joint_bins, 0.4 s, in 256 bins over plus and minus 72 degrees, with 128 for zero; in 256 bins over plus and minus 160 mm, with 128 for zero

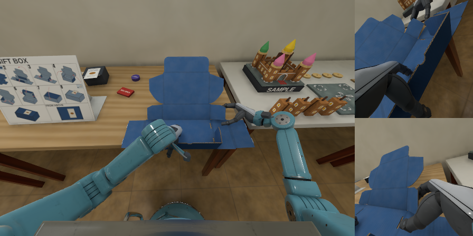R joints 20 22 6 95 75 -67 13, 532 -213 850, -1 85 -52, 100 2 0, 69, tips 15 5 124, 21 89 125, 4 88 125. L joints 33 8 -52 122 4 -105 34, 399 16 821, -8 9 -99, -94 34 10, 96, tips 16 6 123, 21 -105 124, 4 -117 123. Torso joints 251. Base. Head 0 52. Camera 163 0 1299, 62 0 -78, 0 -100 0

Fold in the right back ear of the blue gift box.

123 123 125 145 117 128 141 180 128 128 128 128 128 128 128 128 128 128 128 128 128 128 129 128 255 128 128 128 129 129 128 128 136 131 128 128 128 128 128 128
